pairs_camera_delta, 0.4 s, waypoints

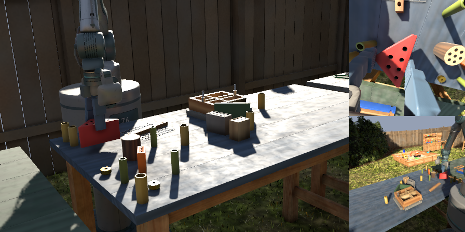R -232 30 1193, 5 96 28, 55 20 -81, 67. Base. Camera 1191, -5 -96 -28

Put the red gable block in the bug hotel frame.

position x=+58 y=-69 z=+23 rotation rx=-1.4 ry=-22.8 rz=-6.5 grip=-10 | base forward=+0 left=+0 turn_left=+0.0
